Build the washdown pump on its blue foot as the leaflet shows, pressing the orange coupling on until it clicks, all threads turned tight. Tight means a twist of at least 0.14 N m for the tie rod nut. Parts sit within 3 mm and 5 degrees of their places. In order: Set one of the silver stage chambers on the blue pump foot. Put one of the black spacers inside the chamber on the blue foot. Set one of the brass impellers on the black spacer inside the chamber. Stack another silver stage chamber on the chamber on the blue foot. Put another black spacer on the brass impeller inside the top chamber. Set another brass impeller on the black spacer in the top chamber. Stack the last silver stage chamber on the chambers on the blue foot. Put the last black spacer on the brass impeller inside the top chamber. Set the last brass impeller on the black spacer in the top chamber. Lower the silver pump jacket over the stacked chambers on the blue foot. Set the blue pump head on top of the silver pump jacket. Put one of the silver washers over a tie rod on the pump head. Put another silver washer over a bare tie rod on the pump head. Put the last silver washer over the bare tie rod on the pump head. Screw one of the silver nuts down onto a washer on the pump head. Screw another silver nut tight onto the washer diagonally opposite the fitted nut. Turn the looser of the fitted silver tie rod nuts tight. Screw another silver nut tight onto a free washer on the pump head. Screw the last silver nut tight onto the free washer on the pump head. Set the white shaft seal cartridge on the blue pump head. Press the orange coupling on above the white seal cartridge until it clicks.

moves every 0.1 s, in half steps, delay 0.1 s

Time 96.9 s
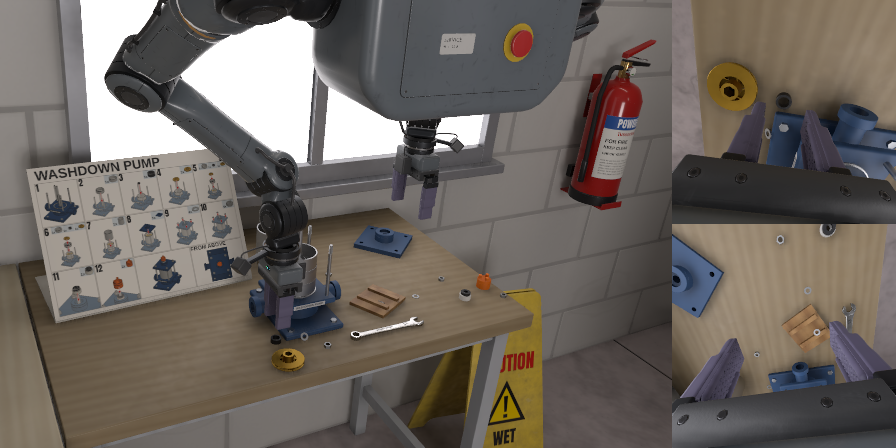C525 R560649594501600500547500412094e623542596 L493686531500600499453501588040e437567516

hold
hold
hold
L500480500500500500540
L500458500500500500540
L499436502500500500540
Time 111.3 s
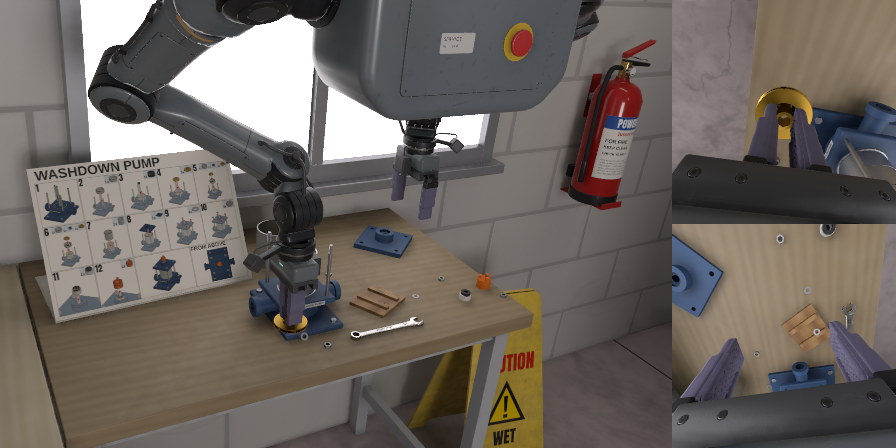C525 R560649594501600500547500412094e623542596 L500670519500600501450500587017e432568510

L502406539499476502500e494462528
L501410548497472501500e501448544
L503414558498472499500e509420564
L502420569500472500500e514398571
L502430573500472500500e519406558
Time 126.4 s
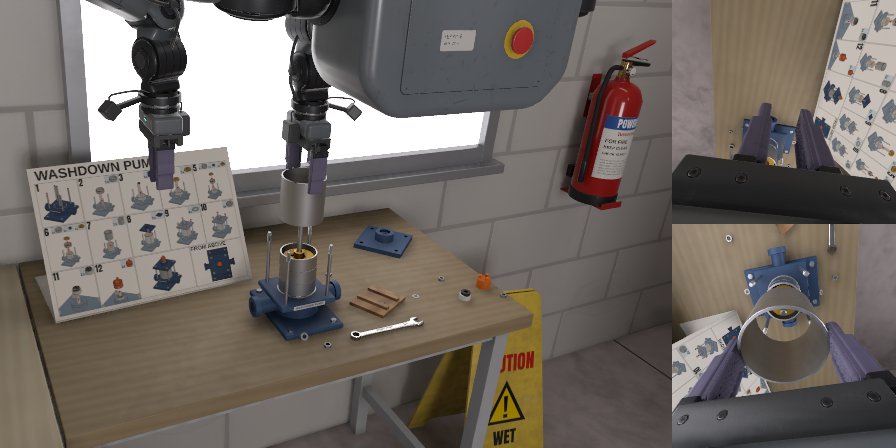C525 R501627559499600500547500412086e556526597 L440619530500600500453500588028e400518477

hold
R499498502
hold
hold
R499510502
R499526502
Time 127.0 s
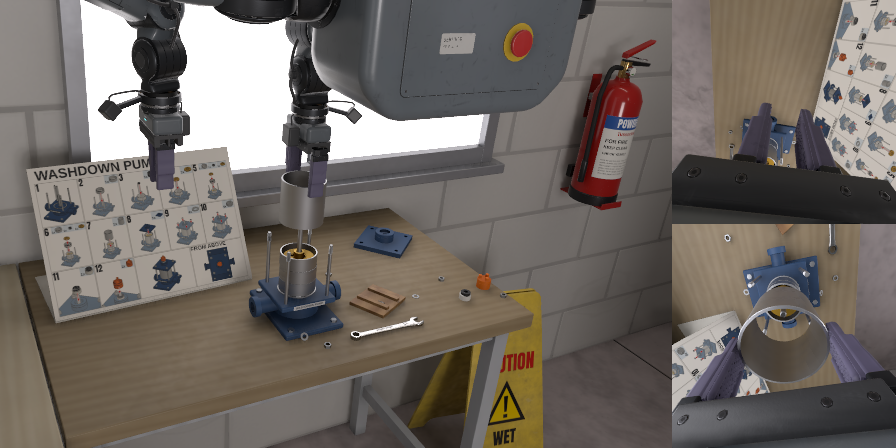C525 R501627560499600500547500412086e556526597 L440618530500600500453500588028e400518477

R499542502
R499552502
R500552500
R500546500
R500540500
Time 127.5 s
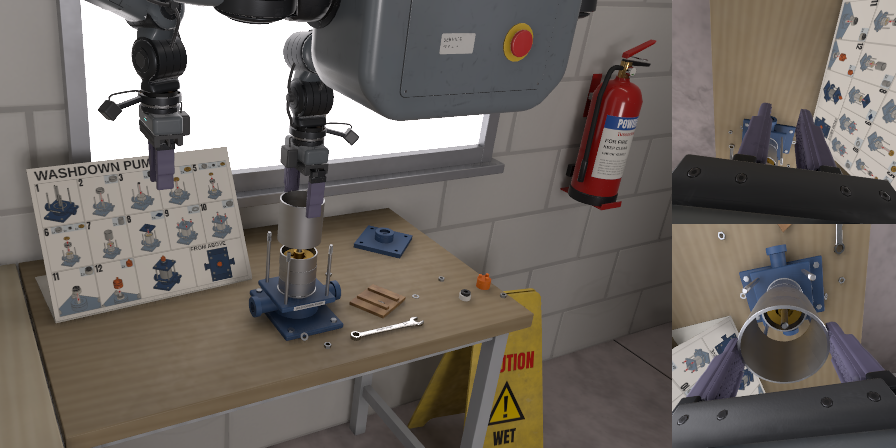C525 R501639560499600500547500412086e555534595 L440618530500600500453500588028e400518477

R500536500
R500542500
R501552503e489528487
R500558500e486532484
R500558500e489536483
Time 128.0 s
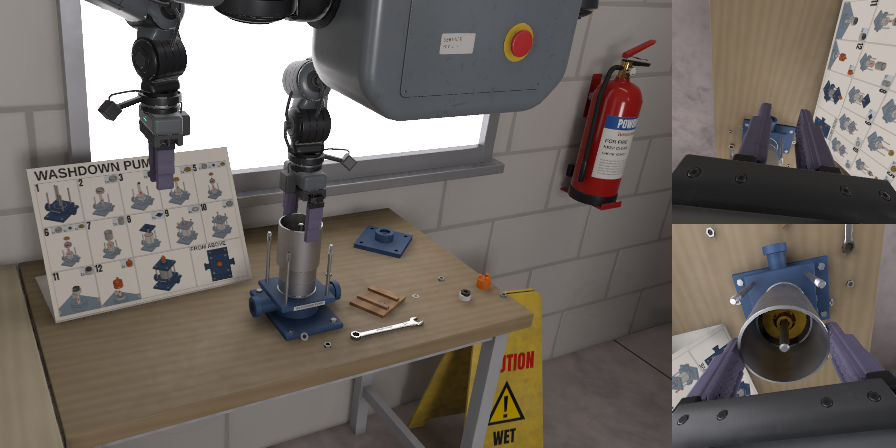C525 R501654560499600500547500412086e553544592 L440619530500600500453500588028e400518477

R500550500
R500534500
R499516502
hold
hold
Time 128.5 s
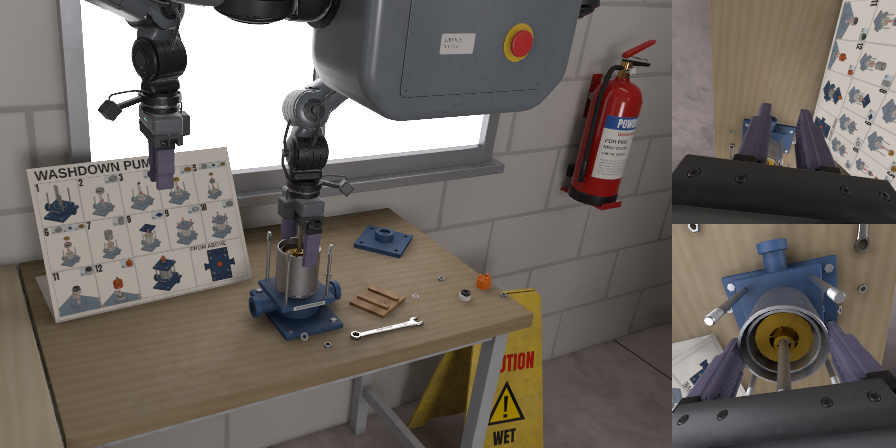C525 R501664560499600500547500412086e553549589 L440618530500600500453500588028e400518477

R500496500
R500498500
R500502500
R500506500
R501506498
R500504500
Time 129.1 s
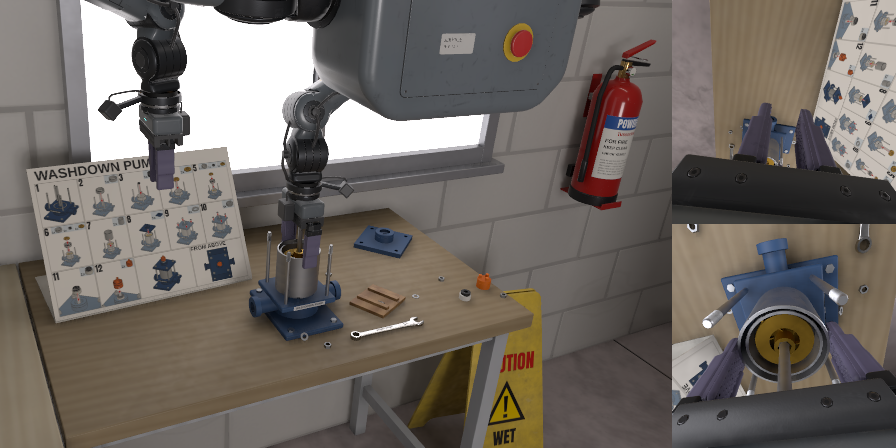C525 R501665560499600500547500412086e552550589 L440618530500600500453500588028e400518477

R496502500
R496500498
hold
R502500496
R504500497
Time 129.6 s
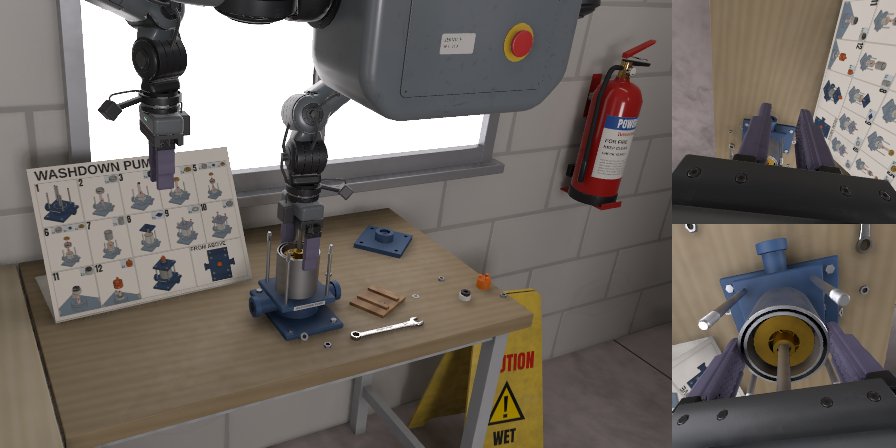C525 R501666560500600500547500412086e552550589 L440618530500600500453500588028e400518477

R504500500500500500500
R503500504
R499500506
R497500505
R495500502
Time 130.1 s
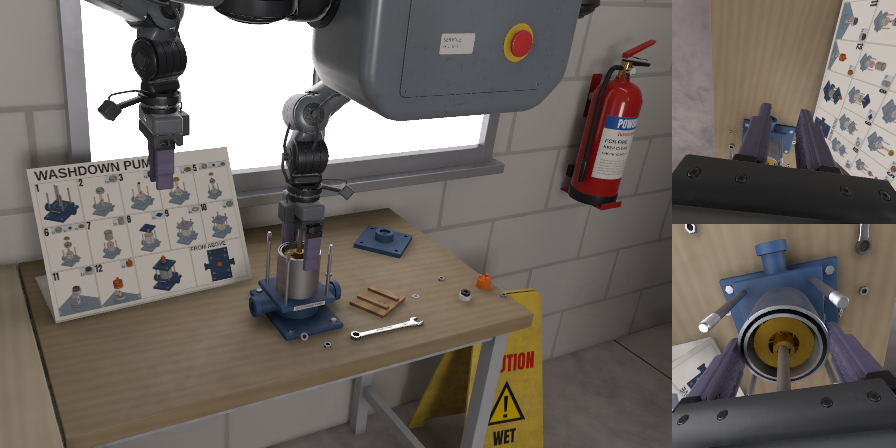C525 R501666560500600500547500412086e552550589 L440618530500600500453500588028e400518477

R494500499
R495500497
R499500497
R500500500
R500500500
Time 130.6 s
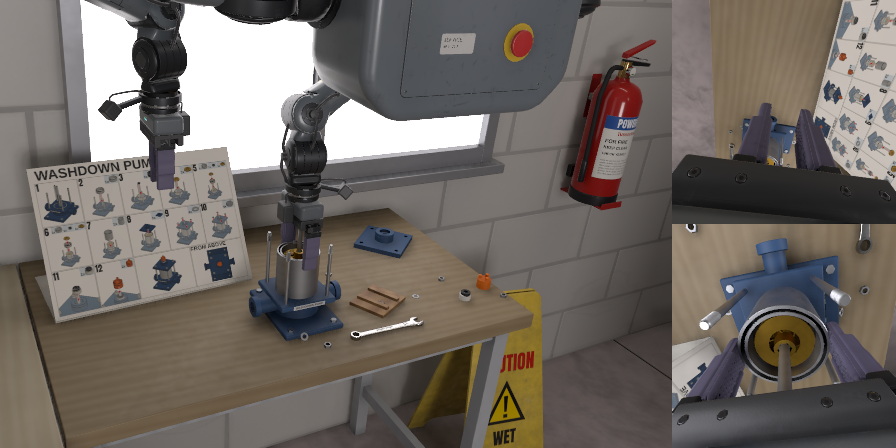C525 R501666560500600500547500412086e552550589 L440618530500600500453500588028e400518477

hold
hold
R500498500500500500500
hold
hold
hold
R500500500500500500510
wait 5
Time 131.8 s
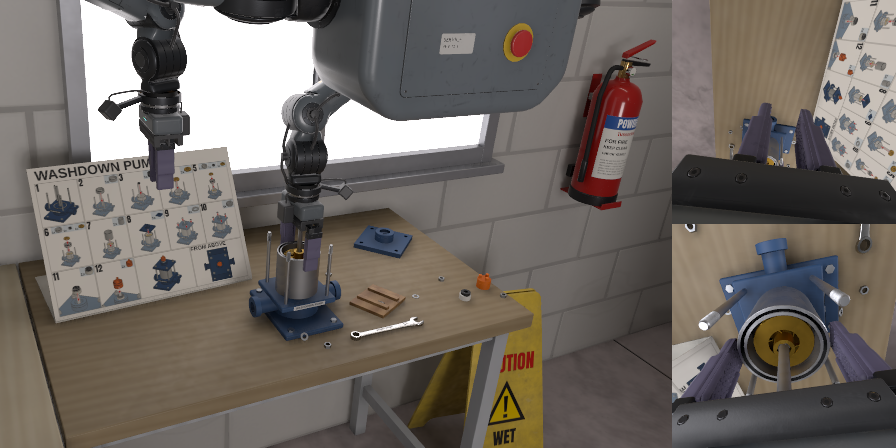C525 R501666560500600500547500412094e552550589 L440618530500600500453500588028e400518477

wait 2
R500484500 L516510500500490500500
R504464502 L531522501500480500500
R517444511 L553534503500466500500
R531432519502500501474 L569544503500456500500
R552436530e552448539 L579552501500450500500
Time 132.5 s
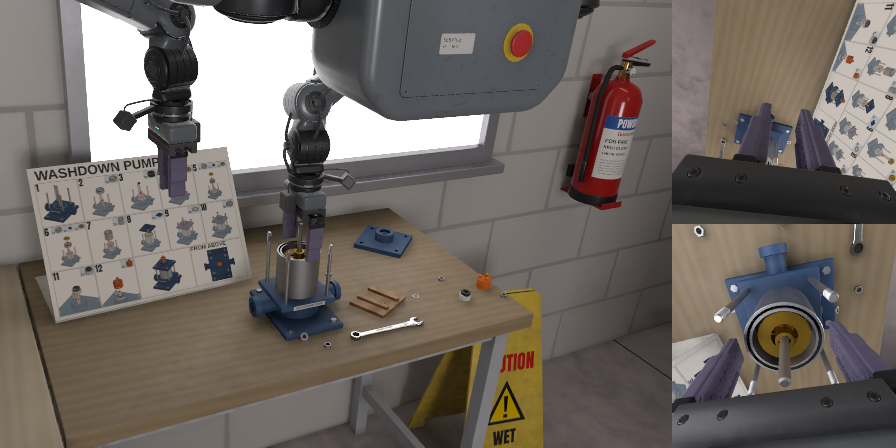C525 R503656561499600500547500412094e557543594 L449624530499600500436500577028e402524487

R570452539e568454539 L580556502500446500500
R577468546e579462535 L582556503501444498500
R583480549e584468529 L582556503501444498500
R584488547 L582554503500446500500
R585490550498500499500 L582554503500446500500
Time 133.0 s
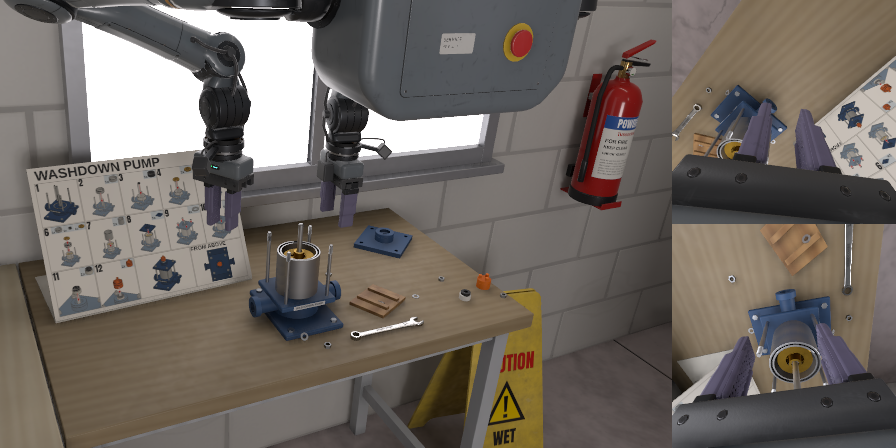C525 R523646573499600501547501412068e579533603 L471640531500600500407500536028e413539505

R586490551 L582556503500446500500e558562553
R585492550e598486503 L580556502500444500500e561562546
R585494548e603496494 L580558502500438500500e562568533
R584496547e599494489 L577562500500434500500e563572522
R577504546e585498484 L567566502502440501500e557572508
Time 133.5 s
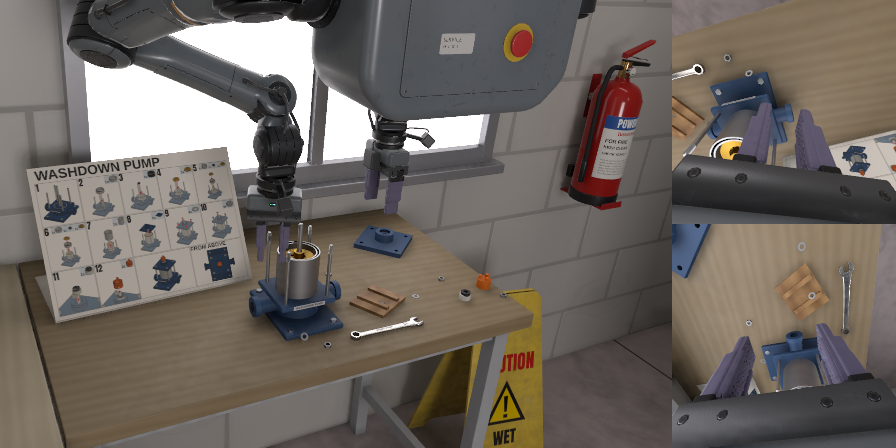C525 R547644586500600500547500412068e607529603 L493656532500600499402500482028e430558516

R567512540e577510480 L557568503503450499500e548590474
R545520526e550518483 L545576501501470498500e543594453
R525524513501500498500 L535586498e544586447
R508516506 L522588501e541568454
L512586499
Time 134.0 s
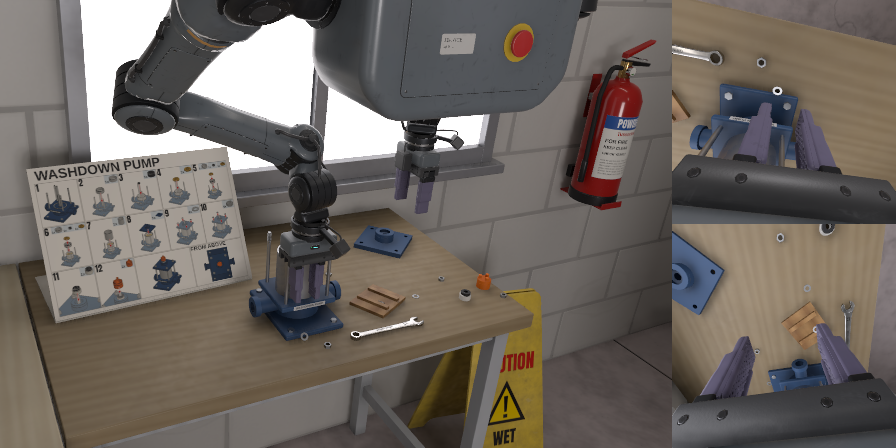C525 R560648594500600500548500412068e618532600 L507677532500600499412500452028e443580507

L504566500
L499542502
L497520501
hold
L500500500
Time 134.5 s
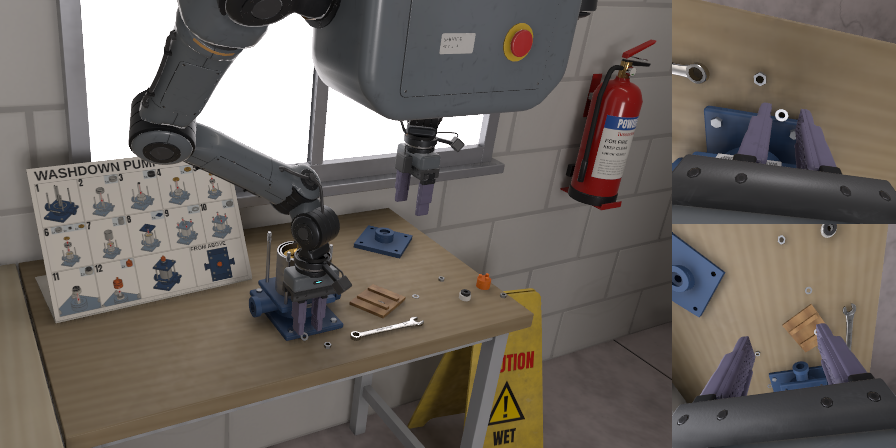C525 R560648594500600500547500412068e618532600 L508690532500600500412500453028e447584505

hold
L499502502
L499510502
L501518503
L502522501
L502520501
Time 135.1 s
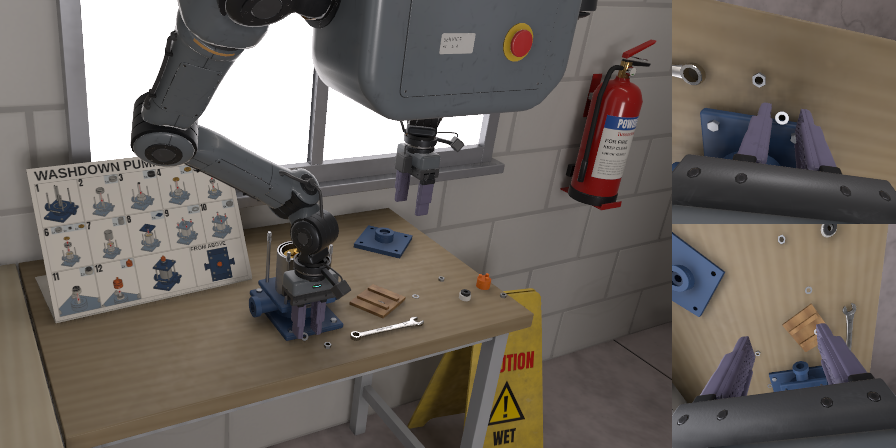C525 R560648594500600500547500412068e618532600 L508693532500600500412500453028e448585504

L500518500
L500516500
L500510500
hold
hold
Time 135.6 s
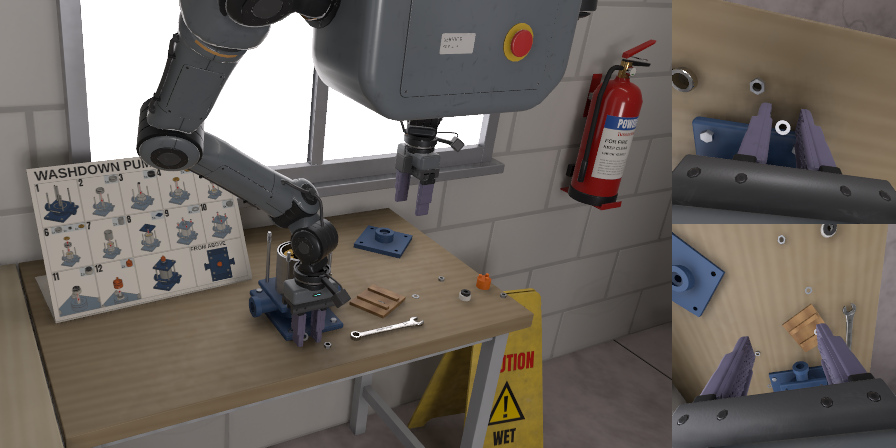C525 R560648594500600500547500412068e618532600 L508697532500600500412500453028e450586504

L500500500500500500483
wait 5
L500500500500500500496
hold
hold
L502498488
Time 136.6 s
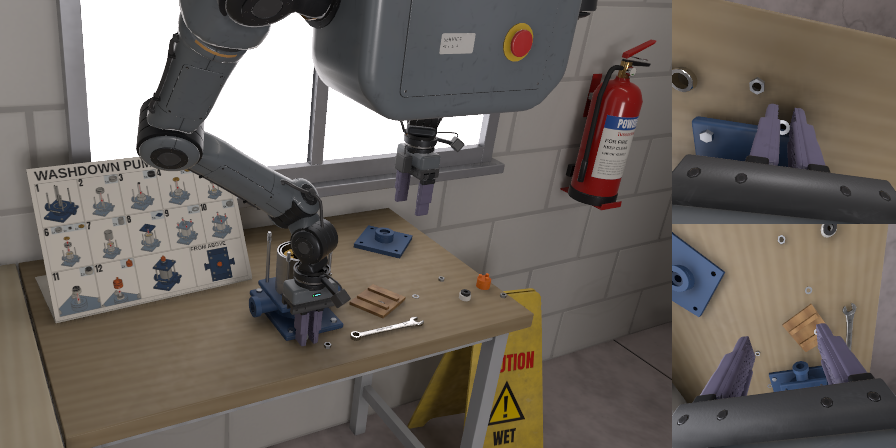C525 R560648594500600500547500412068e618532600 L508697532500600500412500453015e450586504

L503498477e493500496
L502500471
L501500478500500500513
L500502487
hold
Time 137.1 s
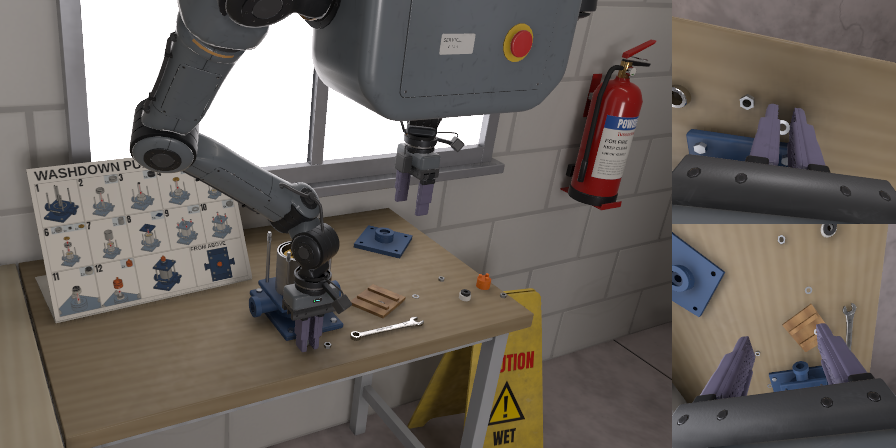C525 R560648594500600500547500412068e618532600 L509697527500600500412500453015e448586502

hold
hold
hold
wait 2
L496500507
L493500512
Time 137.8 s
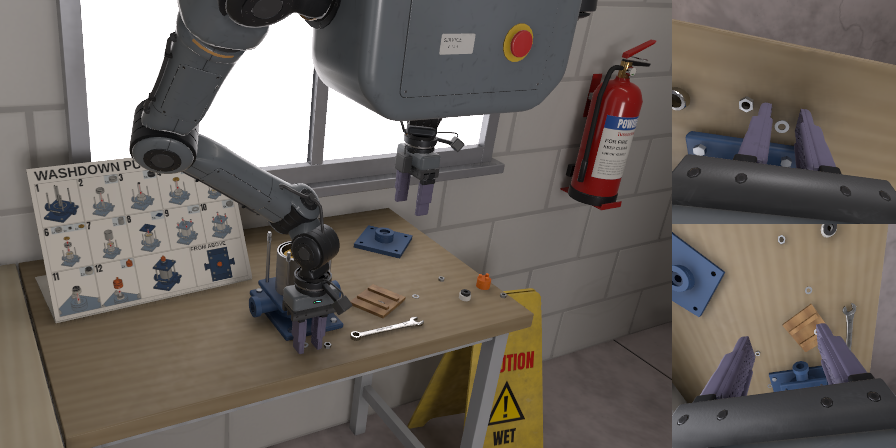C525 R560648594500600500547500412068e618532600 L509697527500600500412500453028e448586502

L492502514
L496506512
hold
hold
L499502502500500500484
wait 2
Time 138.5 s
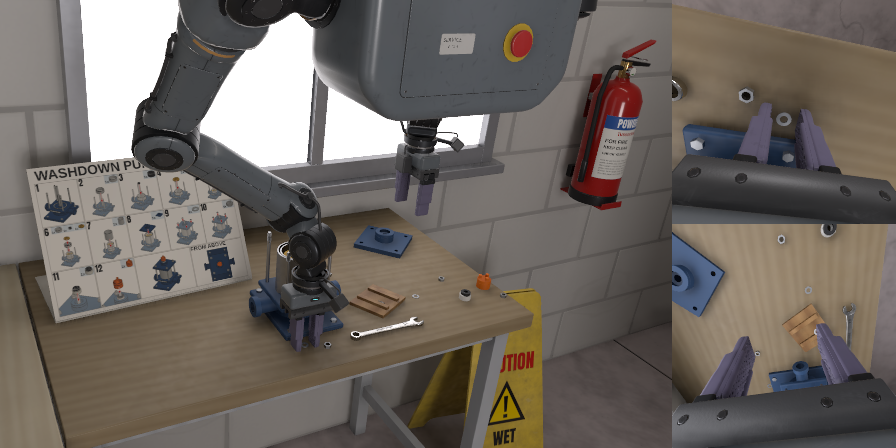C525 R560648594500600500547500412068e618532600 L508697529500600500412500453028e449586503

hold
hold
hold
hold
L500502500500500500497
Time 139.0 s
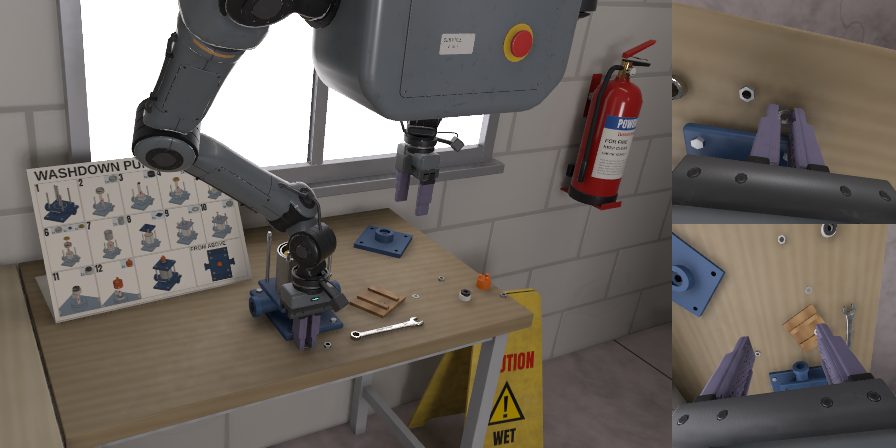C525 R560648594500600500547500412068e618532600 L507697530500600500412500453014e449586503

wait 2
R499504515500498500500 L500482500
R496508534500494500500 L498460499
R492512557500488500500 L489434499e467478503
R493518573500486500500 L481414497e457470504
R491520584500484500500 L466408496500502500500e447464497
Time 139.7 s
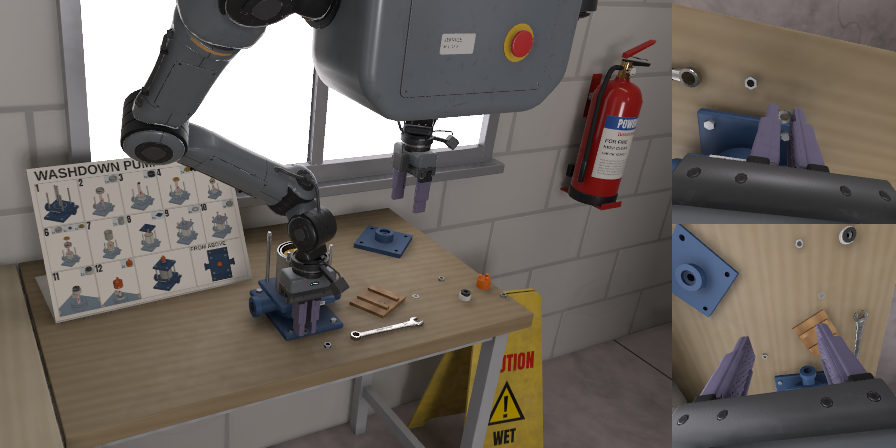C525 R559651606500600500554500416068e614533601 L506684529500600500412500453014e442582503

R490520587500482500500 L450414491500510500500e440460493
R488520591500482500500 L438430489499542502500e438450497
R490522590500482500500e464526503 L430444487499576502500e437440498
R492522591502478501500 L419452486499586502500e432434487
R492526587502478501500 L409458483498580499500e427430470
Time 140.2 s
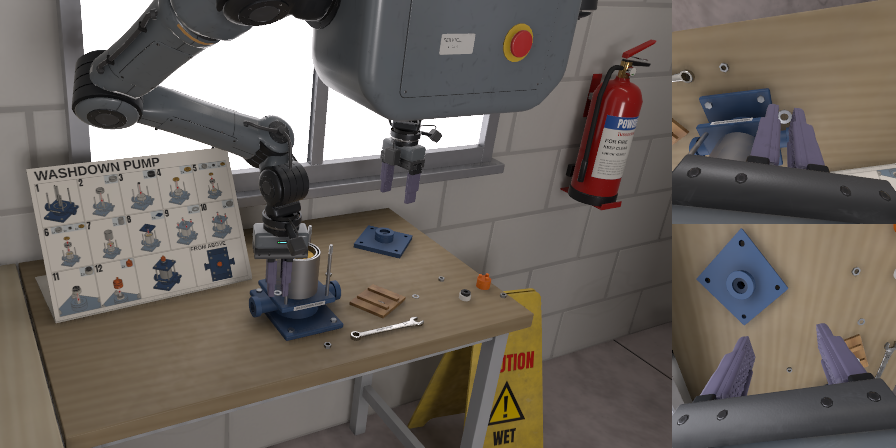C525 R557656628500600500567500425068e606536602 L491666527500600501400500491014e428571502

R488524582502482501500 L403462482498574499500e431430459
R492526570500488500500 L402462484500572500500e435428452
R496522550 L405462483500572500500e442432444
R498520529 L405462483499572502500
R501512512 L407464482499570502500
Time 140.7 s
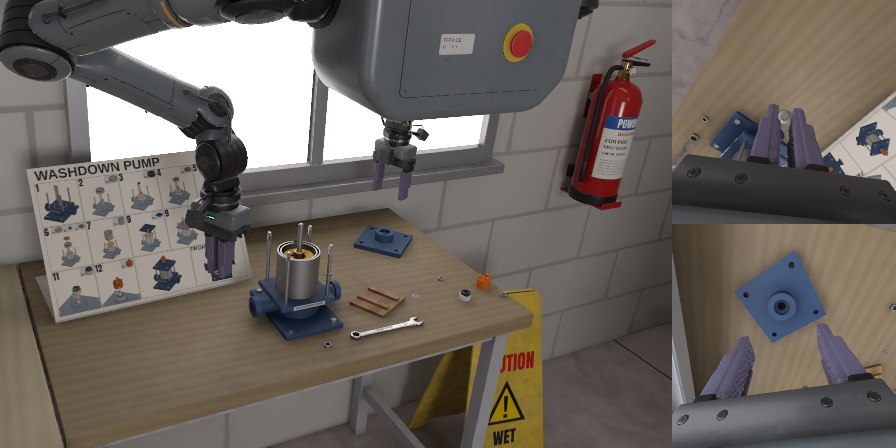C525 R554663647500600499575500434068e588545601 L462654522500600500422500563014e407548486

L414468486500564500500
L436476488500548500500
L458484493500532500500
L480492499500516500500
hold
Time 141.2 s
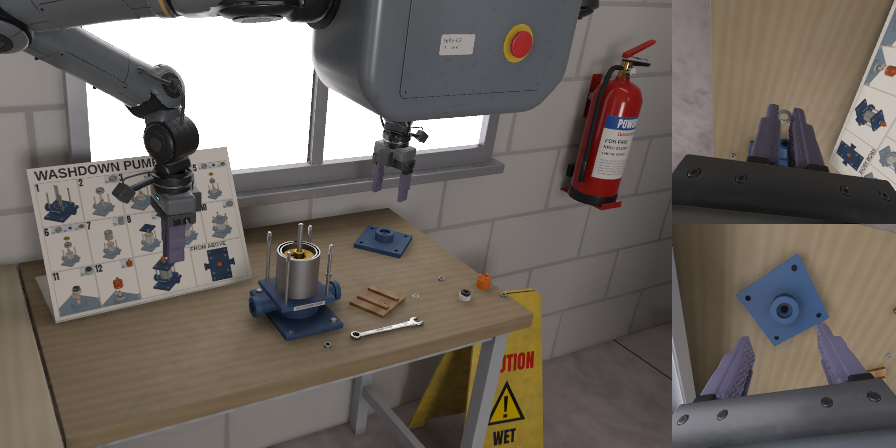C525 R554664647500600500575500434068e588545601 L446648519500600500452500588014e401539474

hold
L500502500
R500510500e500510500 L500510500e501506507
R502526501e498526499 L500526500e501522507
R500542500e496540498 L500540500e501538503
R500550500e496548498 L501550498e502546501
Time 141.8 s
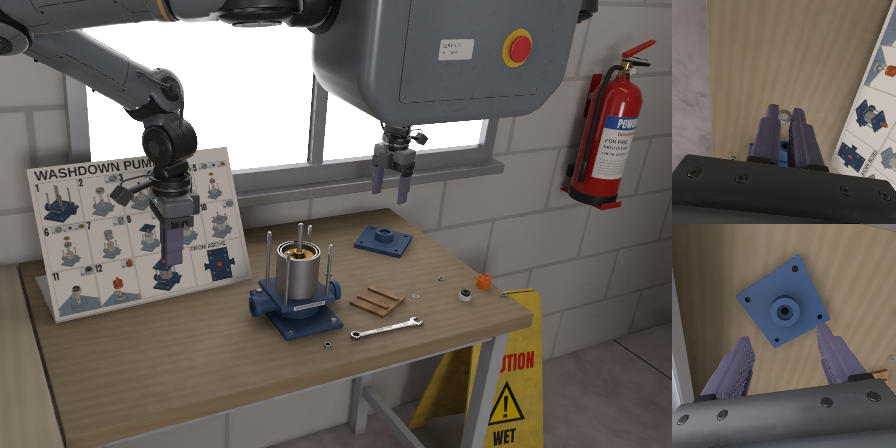C525 R554668647500600500575500434068e587550601 L446652519500600500452500588014e401544475

R500552500e496550498 L500550500500502500500e502548501
R500546500e500546500 L500546500e502546501
R500540500e504542500 L500540500500500500500e500542500
R500528500e509530505 L500528500e499534497
R500512500 Le499518497
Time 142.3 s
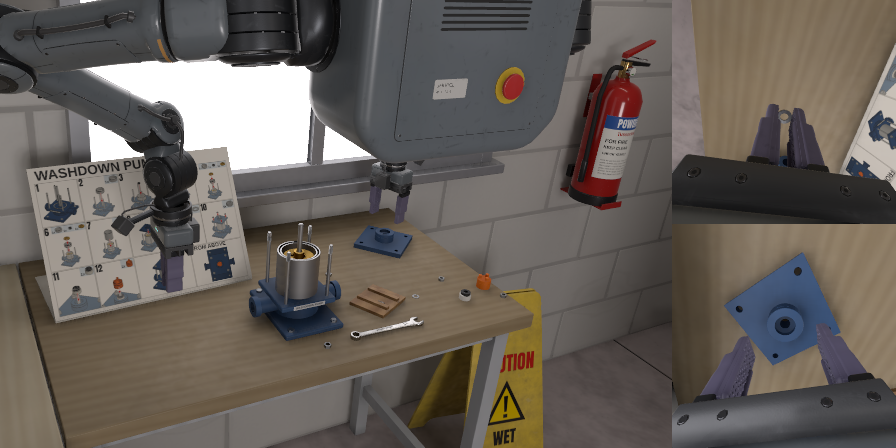C525 R554681647500600500575500434068e588562601 L446665519500600500453500588014e401556475

L499502502
hold
hold
hold
R500514500
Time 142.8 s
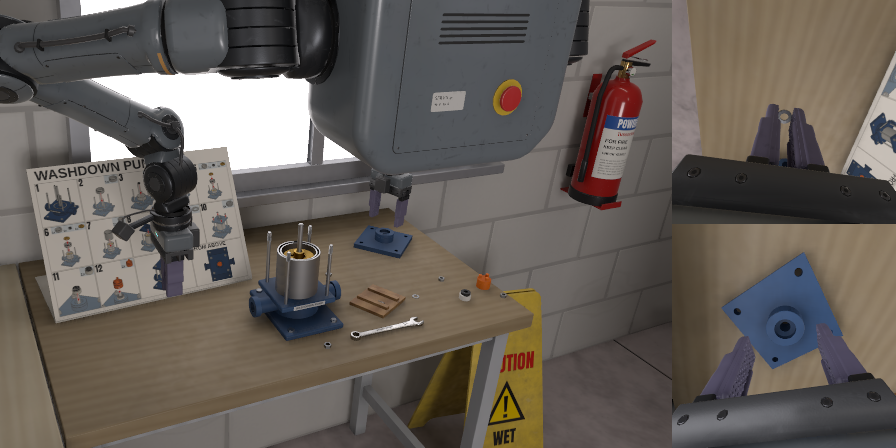C525 R554681647500600500575500434068e588563601 L446666519500600500453500588014e401556475

R501528498 L500500500
R502532496501498498500
R503530499
R500528500
R500526500
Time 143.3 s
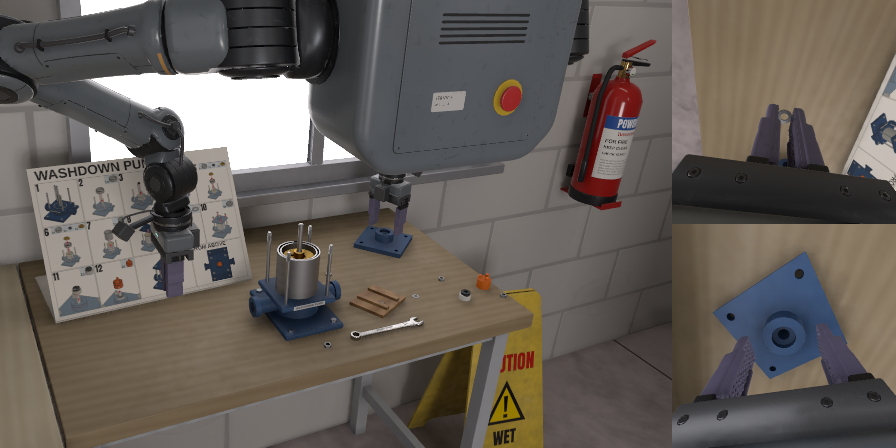C525 R555688647501600500576500435068e583569598 L446666519500600500453500588014e401556475

R500524500
R502522501
hold
R500504500
hold
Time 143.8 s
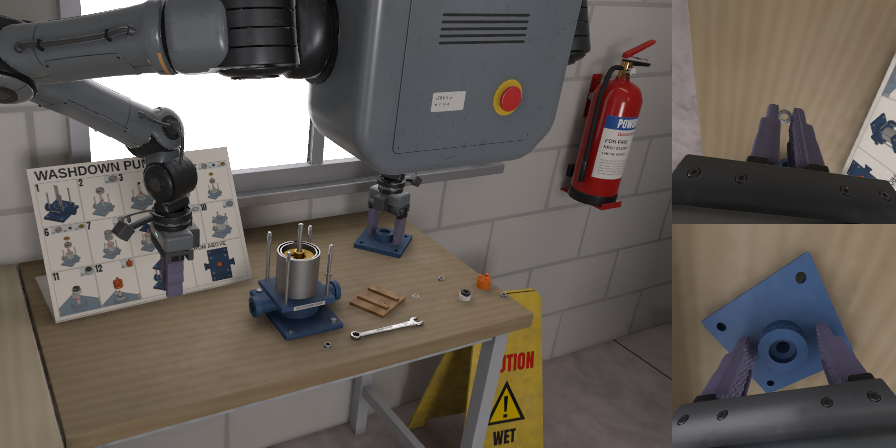C525 R555693647501600500576500435068e580573596 L446666519500600500453500588014e401556475

R500500500500500500462
hold
hold
hold
hold
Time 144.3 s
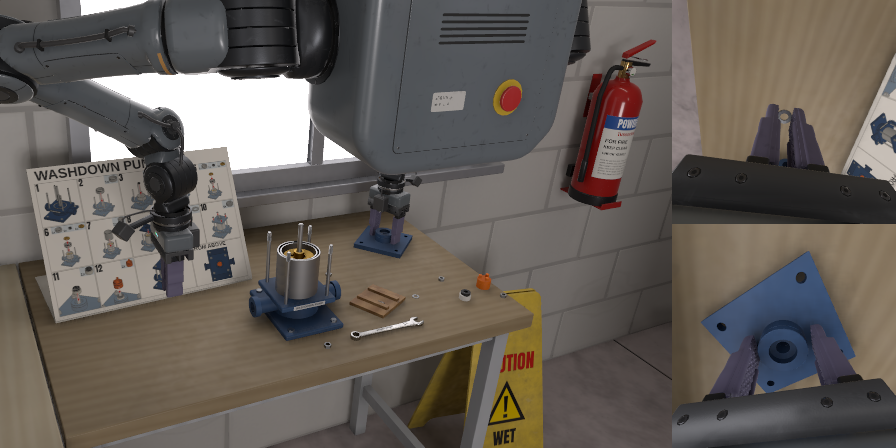C525 R555693647500600500576500435045e580573596 L446666519500600500453500588014e401556475

hold
hold
hold
R500500500500500500524
hold
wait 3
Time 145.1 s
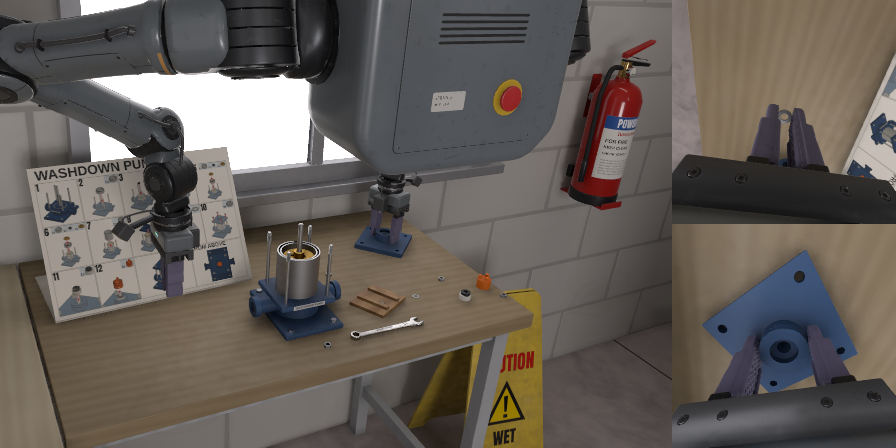C525 R555693647500600500575500434064e580573596 L446666519500600500453500588014e401556475

hold
R500492500
R500480500
R500466500
R500458500
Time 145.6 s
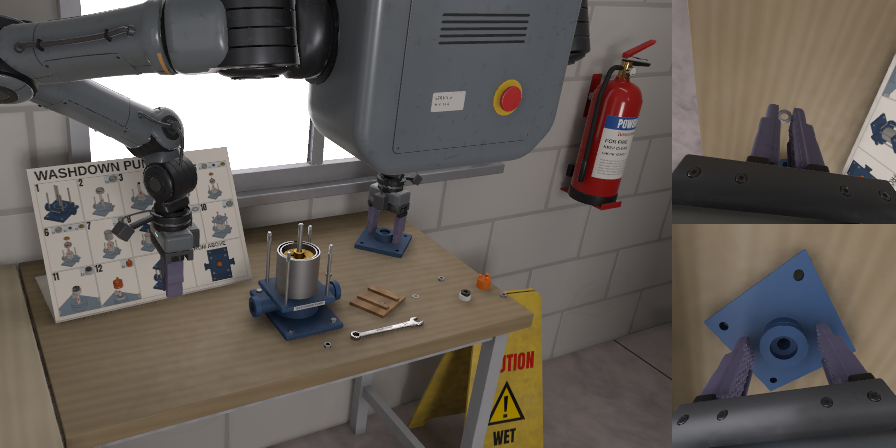C525 R555690647500600500575500434068e584569598 L446666519500600500453500588014e401556475

R500460500
R500466500
R500478500
R500490500
hold
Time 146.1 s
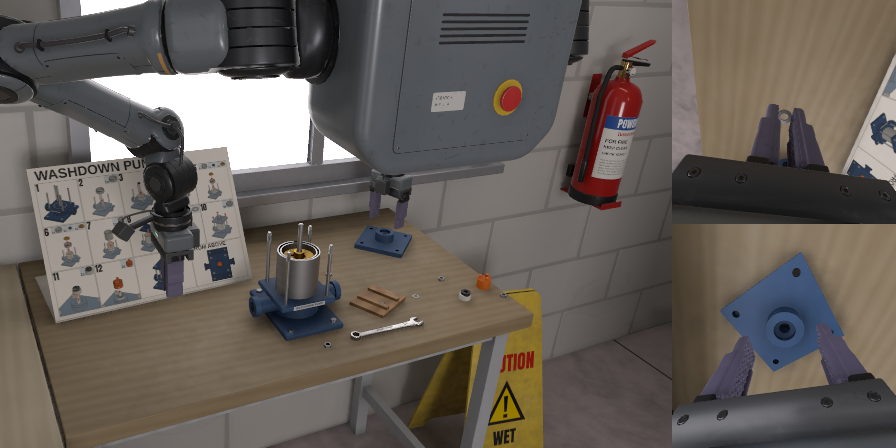C525 R555682647500600501575500434068e588563601 L446666519500600500453500588014e401556475

hold
hold
R500514500
R500526500
R501532498
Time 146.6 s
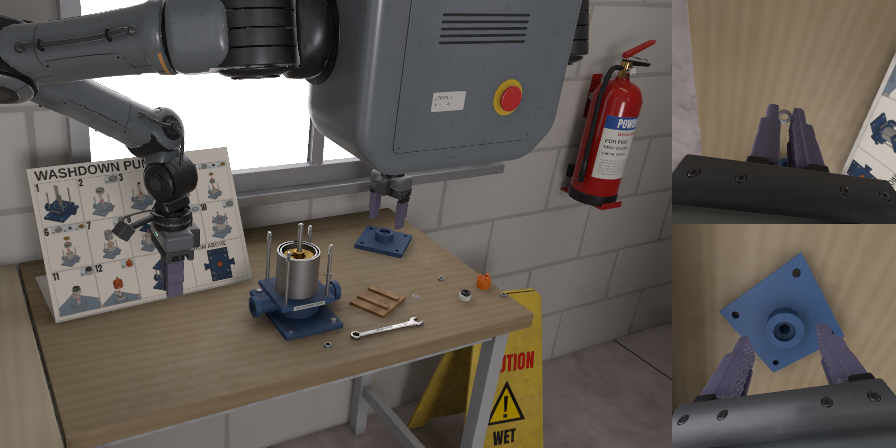C525 R555685647500600500575500434068e586566600 L446666519500600500453500588014e401556475

R502528501
R500528500
R500526500
R498524499
R500518500
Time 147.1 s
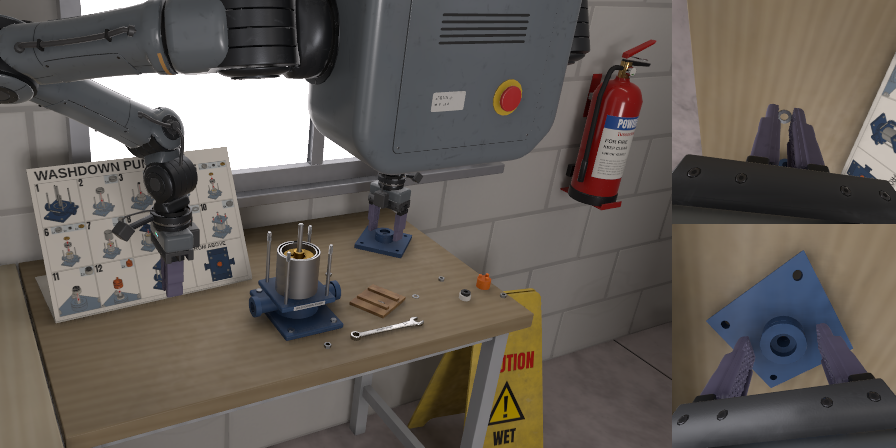C525 R555692647500600500575500434068e582572597 L446666519500600500453500588014e401556475

R500512500
hold
hold
R500498500500500500462
hold
R500500500
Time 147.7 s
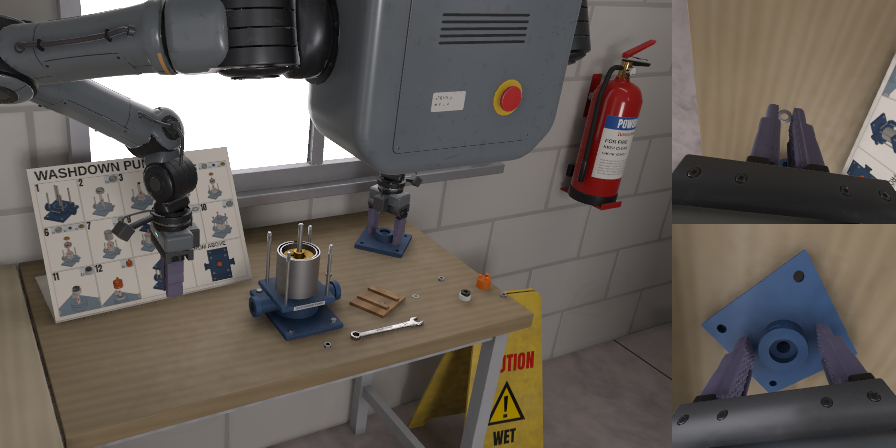C525 R555693647500600500575500434068e581574596 L446666519500600500453500588014e401556475

hold
hold
hold
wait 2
R500500500500500500524
hold
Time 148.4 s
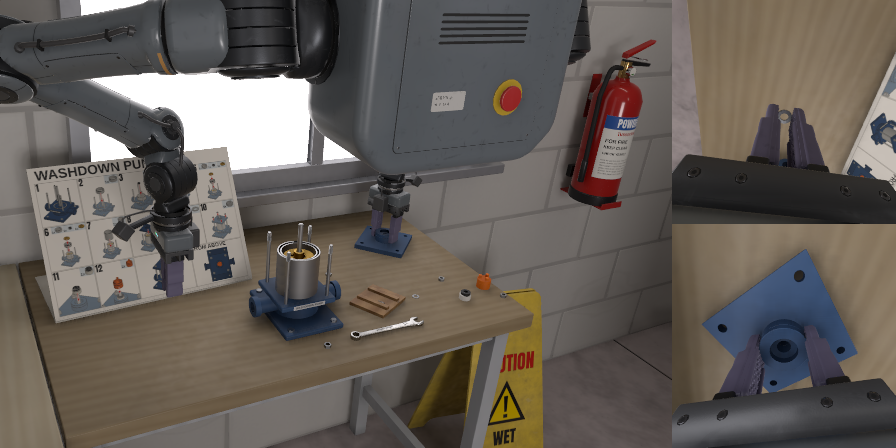C525 R555693647500600500575500434044e581574596 L446666519500600500453500588014e401556475

hold
hold
hold
hold
R500492500
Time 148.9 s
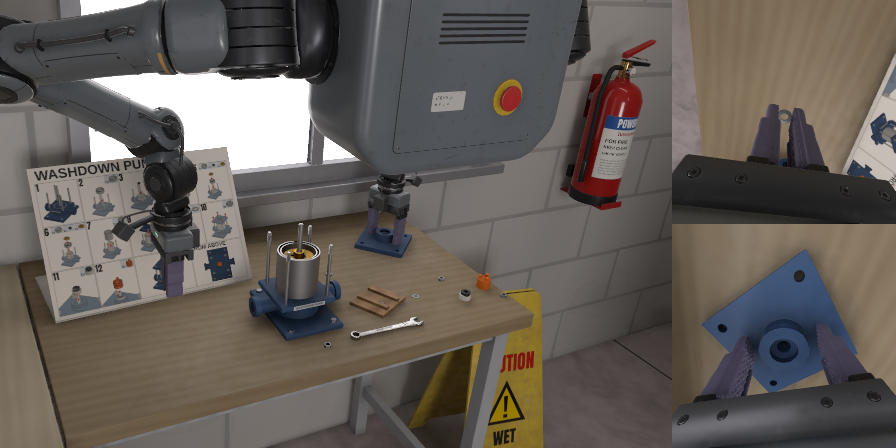C525 R555693647500600500575500434068e581574596 L446666519500600500453500588014e401556475

R500480500
R502466501
R499458502
R502460501
R500466500
